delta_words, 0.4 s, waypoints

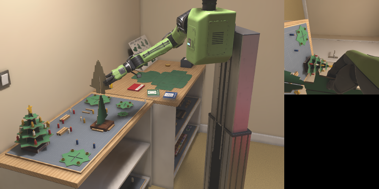R -217 641 1741, -81 55 20, -31 -11 -95, 0, tips 14 42 124, 24 53 125, 6 55 125, -10 43 56. Base. Camera 949, 0 38 92, 100 1 0

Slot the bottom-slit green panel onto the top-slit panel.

R right 4 down 1 near 5 ccw 1t508544472i493473484m499477485r500500500 B500500500
